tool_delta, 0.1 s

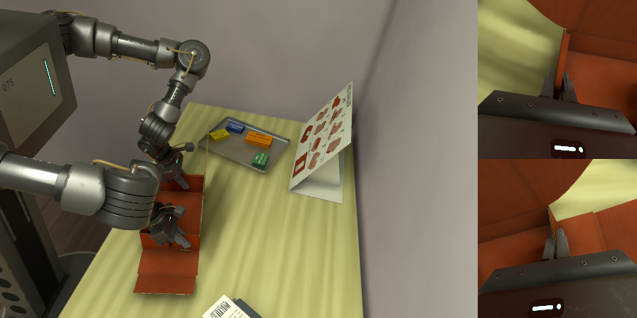R -81 878 658, 59 81 -2, -3 0 -100, 2. L -109 876 902, 45 89 8, -2 9 -100, 13. Base. Camera 917, 5 64 77, 100 -8 0

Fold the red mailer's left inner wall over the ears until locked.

R500500503500500500498 L503497505503500501497 B500500499
